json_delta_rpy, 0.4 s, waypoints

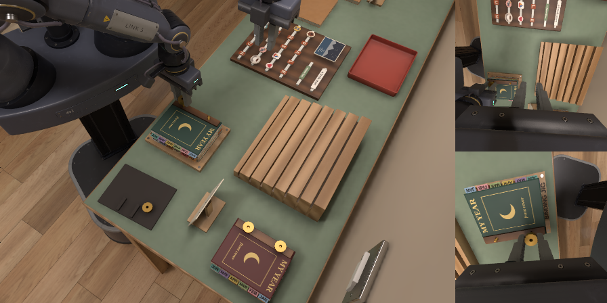R 271 181 893, 1 0 -100, -95 -32 -1, 23. L 382 346 1090, 0 0 -100, 91 41 1, 18. Base. Camera 827 -42 1654, -41 26 -87, 56 83 -1

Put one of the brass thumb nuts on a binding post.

{"right": {"position": {"x": -0.2, "y": 0.3, "z": -6.6}, "grip": 0.00}, "left": {"position": {"x": 0.0, "y": 0.1, "z": 0.0}}}
